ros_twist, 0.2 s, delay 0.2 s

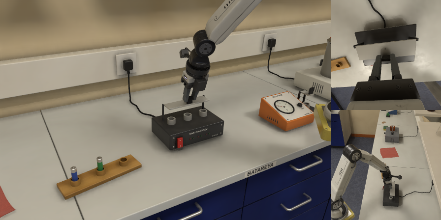R 546 -52 1002, 21 -22 -95, -71 -70 0, 20. Camera 374 803 1387, 25 -86 -45, -96 -28 1

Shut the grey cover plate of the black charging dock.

twist: {linear: {x: 0.000, y: 0.001, z: -0.002}, angular: {x: 0.00, y: 0.00, z: 0.00}}
gripper: {position: 0.019}
